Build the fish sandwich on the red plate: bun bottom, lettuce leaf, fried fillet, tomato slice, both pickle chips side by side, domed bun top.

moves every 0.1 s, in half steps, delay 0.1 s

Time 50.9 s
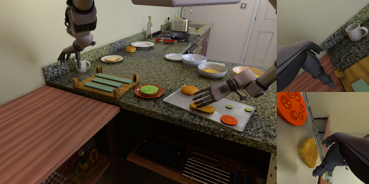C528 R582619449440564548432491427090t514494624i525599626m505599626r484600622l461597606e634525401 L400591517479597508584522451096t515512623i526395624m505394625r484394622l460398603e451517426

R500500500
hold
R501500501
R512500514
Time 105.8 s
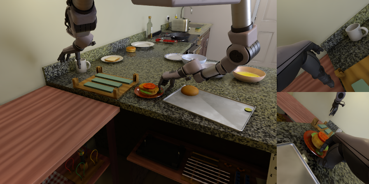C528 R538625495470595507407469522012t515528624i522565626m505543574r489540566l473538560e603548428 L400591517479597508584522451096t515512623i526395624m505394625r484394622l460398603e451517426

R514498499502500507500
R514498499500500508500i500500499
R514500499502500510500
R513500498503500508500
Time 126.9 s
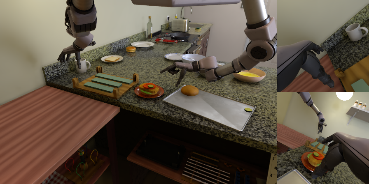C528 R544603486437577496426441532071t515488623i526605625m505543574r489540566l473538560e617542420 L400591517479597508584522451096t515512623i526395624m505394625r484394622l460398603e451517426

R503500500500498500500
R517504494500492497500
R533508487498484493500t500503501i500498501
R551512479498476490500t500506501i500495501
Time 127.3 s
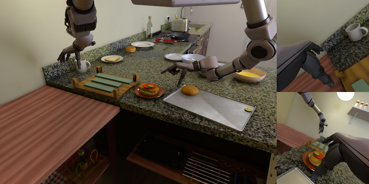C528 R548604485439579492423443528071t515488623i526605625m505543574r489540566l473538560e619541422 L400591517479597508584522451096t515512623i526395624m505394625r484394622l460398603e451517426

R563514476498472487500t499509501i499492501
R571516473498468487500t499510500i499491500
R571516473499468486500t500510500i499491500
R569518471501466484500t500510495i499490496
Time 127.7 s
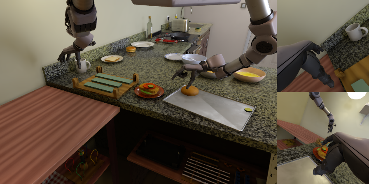C528 R562607479450584479414451510052t515501624i525593626m505543574r489540566l473538560e625536428 L400591517479597508584522451096t515512623i526395624m505394625r484394622l460398603e451517426

R572518468501466484500t500510490i499490491
R571518470501466484500t500510486i499490487
R571518470502466486500t500509489i499491488
R571516470504466487500t500503498i500500499
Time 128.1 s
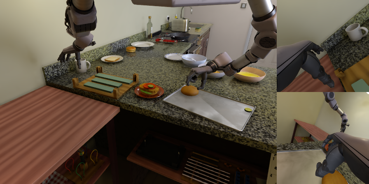C528 R578611472465589470409460488031t515515611i524578612m505543574r489540566l473538560e628532432 L400591517479597508584522451096t515512623i526395624m505394625r484394622l460398603e451517426

R571516470505466486500t501503500i500498500m500500499r500500499l500500499
R572518468505464486500t500499498i500500498m500500501r500499500l500500499
R571518470505466486500t500502497i500497496m500500501r500500501l500499500
R571518467508466485500t500502498i500497498r500500501l500500501
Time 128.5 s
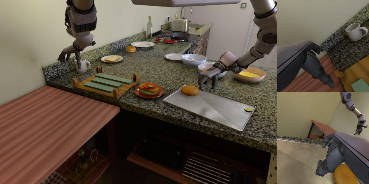C528 R594615465482593467412470464029t515516609i524577610m505543574r489540566l473537559e632529435 L400591517479597508584522451096t515512623i526395624m505394625r484394622l460398603e451517426

R571518467509466487500t500501500i500499500
R571518467508466488500t500505499i499495498m500500498r500500498l500501499
R573518467509464490500t500501500i500499500m500501500r500500499l500500499
R575518465511464488500
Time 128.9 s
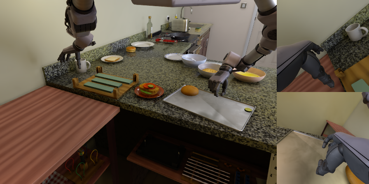C528 R609619458498596471422481441023t515520608i523573609m505543574r489540565l473538559e635525434 L400591517479597508584522451096t515512623i526395624m505394625r484394622l460398603e451517426

R572518465512466490500m500500501r500500501l500500501
R572518465511466491500
R573518464512466492500
R569518466512466492500
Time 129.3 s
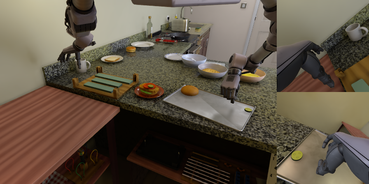C528 R625623451511598481438492422025t515519609i523574610m505544575r489540566l473538560e640521432 L400591517479597508584522451096t515512623i526395624m505394625r484394622l460398603e451517426

R566516469512468492500
R555512475510474495500
R542510481508480497500
R524506489
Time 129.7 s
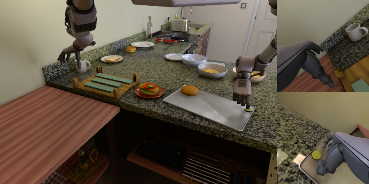C528 R638626446517598491455500411025t515519609i523574610m505543575r489540566l473538560e643517429 L400591517479597508584522451096t515512623i526395624m505394625r484394622l460398603e451517426

R507502495
R500500500500500500500
hold
R499502499
R497510500
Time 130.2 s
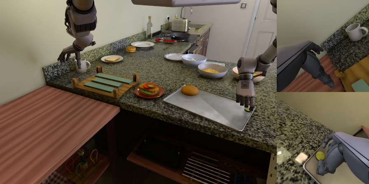C528 R639626445517598492456501410025t515519609i523574610m505543575r489540566l473538560e643516429 L400591517479597508584522451096t515512623i526395624m505394625r484394622l460398603e451517426

R497520500
R497522500
R499518499
hold
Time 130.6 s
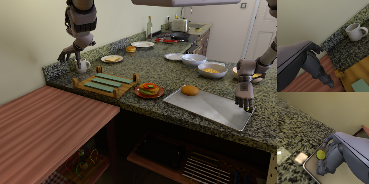C528 R638630445517598492456501410025t515519609i523574610m505543575r489540566l473538560e640520428 L400591517479597508584522451096t515512623i526395624m505394625r484394622l460398603e451517426

R500504500
hold
hold
R503498500
Rt500503500i500498500
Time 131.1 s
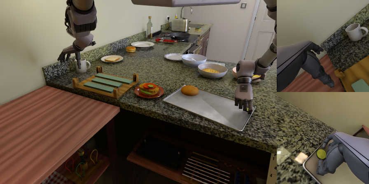C528 R638631445517598492456501410025t515519609i523574610m505543575r489540566l473538560e640521428 L400591517479597508584522451096t515512623i526395624m505394625r484394622l460398603e451517426

R503500500t500506500i499495500
Ri500495500
Ri499495500
Ri500496500
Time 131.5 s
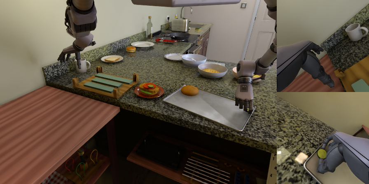C528 R639631445517598492456501410018t515524609i523569610m505543575r489540566l473538560e640521428 L400591517479597508584522451096t515512623i526395624m505394625r484394622l460398603e451517426

Rt500501500
Rt500502500
Rt500499499i500498499
Rt500501499i500496498m500500498r500500498l500500498
Rm500500497r500500497
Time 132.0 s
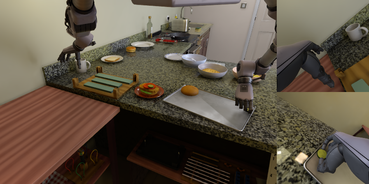C528 R639631445517598492456501410016t515524608i523566609m505543574r489540566l473538559e640521428 L400591517479597508584522451096t515512623i526395624m505394625r484394622l460398603e451517426

Rm500500497l500500497
R500498500i500498500m500500497r500501498
R500494500t500502500r500501498
R500490500l500500499
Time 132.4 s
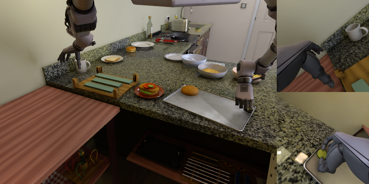C528 R639630445517598492456501410014t515525608i522565609m505544570r489541562l473538557e641520428 L400591517479597508584522451096t515512623i526395624m505394625r484394622l460398603e451517426

R500486500i500497499m500500499
R499476501
R492464503t500501500i500503500m500500505r500499504l500500504
R468456514500504500500i500503501m500500505
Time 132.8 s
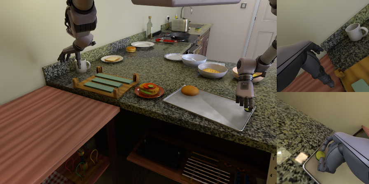C528 R638625446518598492456501410012t515526608i522563609m505543571r489541563l473538557e644515429 L400591517479597508584522451096t515512623i526395624m505394625r484394622l460398603e451517426

R440458527500508500500
R415468537500512500500
R404476543499514501500
R400484544499514501500
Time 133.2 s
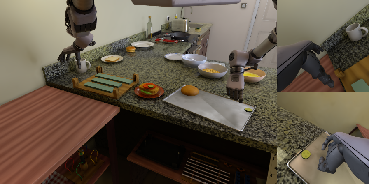C528 R622618452517598491449501414012t515527608i523565610m505544574r489540566l473538560e644514432 L400591517479597508584522451096t515512623i526395624m505394625r484394622l460398603e451517426

R397488544500512500500
R393492546500512500500
R396494546500514500500
R396494546500514500500
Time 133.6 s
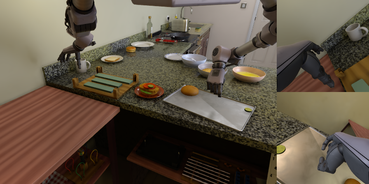C528 R600616462516598489442501419012t515527608i523565610m505544574r489540566l473538560e636524435 L400591517479597508584522451096t515512623i526395624m505394625r484394622l460398603e451517426

R396494546500514500500
R396494546501514501500
R397494544501514501500
R396494546500512500500
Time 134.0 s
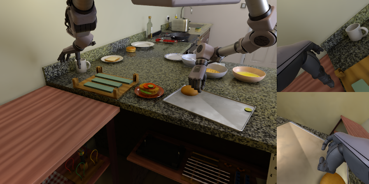C528 R578615472515598488434501425012t515527608i523565610m505544574r489540566l473538560e623536439 L400591517479597508584522451096t515512623i526395624m505394625r484394622l460398603e451517426

R397494544500512500500
R396492546500514500500
R399494546500514500500
R399494546500514500500
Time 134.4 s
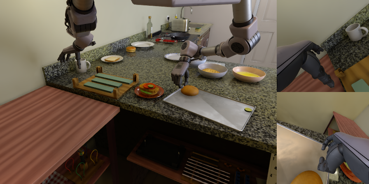C528 R557613481514598486427501432012t515527608i523565610m505544574r489540566l473538560e606544445 L400591517479597508584522451096t515512623i526395624m505394625r484394622l460398603e451517426

R396494546501514501500
R395494545501512501500
R396496546501512501500
R396498546500514500500
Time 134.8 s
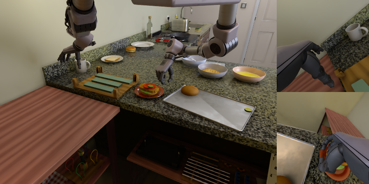C528 R535612491512598485421501439012t515527608i523565610m505544574r489540566l473538560e587547453 L400591517479597508584522451096t515512623i526395624m505394625r484394622l460398603e451517426

R402504543500514500500
R413512537501512501500
R429520530501508501500
R460524517
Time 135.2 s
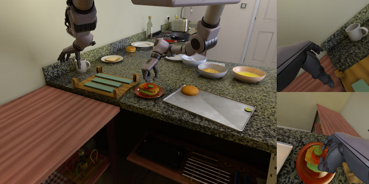C528 R516615499511598484416501446012t515527608i523565610m505544574r489540566l473538560e571544461 L400591517478597508584522451096t515512623i526395624m505394625r484394622l460398603e451517426

R481524509501502501500
R496518502
R500510500500502500500t500499500i500502500
R500504500t500495500i500505500
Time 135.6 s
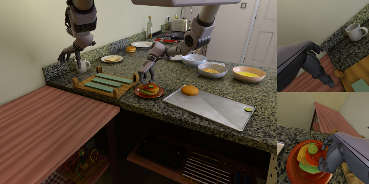C528 R514618500511598484415501447013t515527608i523566610m505544574r489540566l473538560e567543463 L400591517479597508584522451096t515512623i526395624m505394625r484394622l460398603e451517426

Rt500492500i501508500
hold
hold
hold
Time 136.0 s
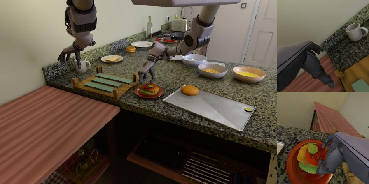C528 R514619500511598484415501447024t515519608i523574610m505544574r489540566l473538560e567543463 L400591517479597508584522451096t515512623i526395624m505394625r484394622l460398603e451517426

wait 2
R510482495
R525466490500496500500
R556472478500492500500
R580488465500490500500
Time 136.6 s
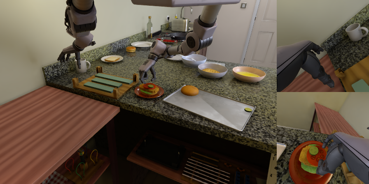C528 R517614499511598484416501446025t515519608i523574610m505544574r489540566l473538560e573545459 L400591517479597508584522451096t515512623i526395624m505394625r484394622l460398603e451517426

R600498456500488500500
R603504456500488500500
R604510454499488499500
R601512454499488499500
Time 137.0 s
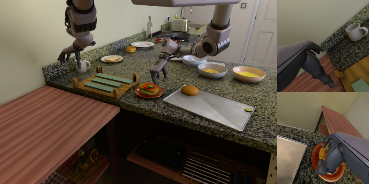C528 R538614490512598486421501439025t515519608i523574610m505544574r489540566l473538560e592547450 L400591517479597508584522451096t515512623i526395624m505394625r484394622l460398603e451517426

R603514456499486499500
R601514457500486500500
R600512456500486500500
R604512454500488500500
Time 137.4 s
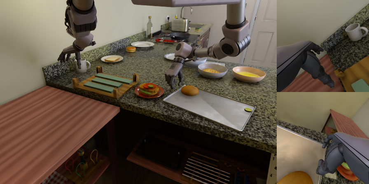C528 R559617480514598487427501431025t515519608i523574610m505544574r489540566l473538560e609543443 L400591517479597508584522451096t515512623i526395624m505394625r484394622l460398603e451517426

R601514457499488499500
R603514456499488499500
R600512456500488500500
R604512454500486500500
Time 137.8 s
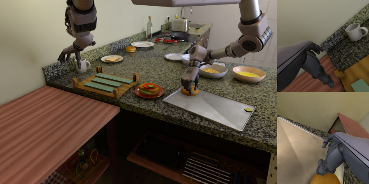C528 R580619471515598488434501425025t515519608i523574610m505544574r489540566l473538560e623535437 L400591517479597508584522451096t515512623i526395624m505394625r484394622l460398603e451517426

R604512454500486500500
R598512457500488500500
R601514454500488500500
R600514456499488499500
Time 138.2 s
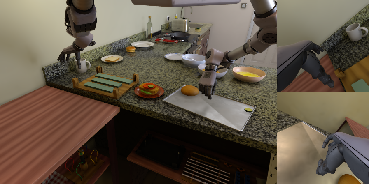C528 R602622461516598490441501419025t515519608i523574610m505544574r489540566l473538560e635526433 L400591517479597508584522451096t515512623i526395624m505394625r484394622l460398603e451517426

R601512454499486499500
R601512457500486500500
R600512456500488500500
R592512459500490500500
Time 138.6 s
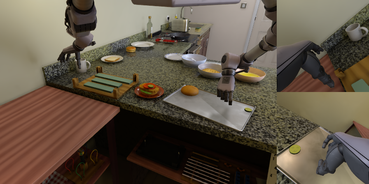C528 R624625452517598491449501414025t515519608i523574610m505544574r489540566l473538560e641519430 L400591517479597508584522451096t515512623i526395624m505394625r484394622l460398603e451517426

R572508468500490500500
R553506478501492499500
R528504487
hold
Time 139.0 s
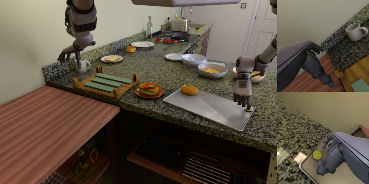C528 R638626446517598492454501411025t515519608i523574610m505544574r489540566l473538560e643516428 L400591517479597508584522451096t515512623i526395624m505394625r484394622l460398603e451517426

R500500500
hold
R500500500
R500510500
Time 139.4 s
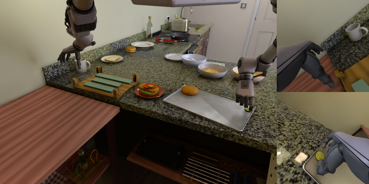C528 R638626445518598492455501411025t515519608i523574610m505544574r489540566l473538560e643516428 L400591517479597508584522451096t515512623i526395624m505394625r484394622l460398603e451517426

R500520500
R497522500
R499516499
hold
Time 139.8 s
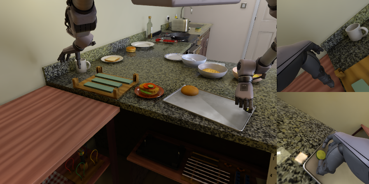C528 R638630445517598492454501411025t515519608i523574610m505544574r489540566l473538560e641520428 L400591517479597508584522451096t515512623i526395624m505394625r484394622l460398603e451517426

R500502500
hold
Rt500504500i500496500
Rt500506500i499495500
R500500500499500501500i500495500
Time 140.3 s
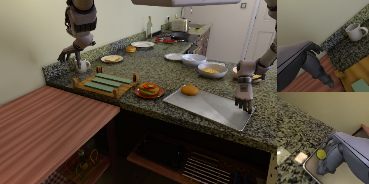C528 R638631445518598492454501411021t515521608i523571610m505544574r489540566l473538560e640520428 L400591517479597508584522451096t515512623i526395624m505394625r484394622l460398603e451517426

Ri500495500
Ri500496500
Rt500501500
Rt500502500
